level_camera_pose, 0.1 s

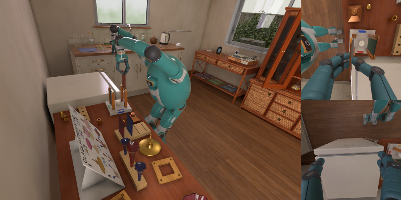R -310 407 1495, 0 100 0, 51 0 -86, 126, tips 0 -75 146, 12 74 147, -12 74 147. L -171 428 1103, 8 100 5, -90 10 -43, 0, tips 0 7 144, 12 -6 146, -12 -6 147. Base. Camera 737, 4 51 86, 100 -8 0
R422602624500600500551500414126t500500500i500500500m500500500 L457607526508600505410510457000t500500500i500500500m500500500 B500500500

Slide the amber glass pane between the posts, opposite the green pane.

L457608526t500474483i500520489m500523488
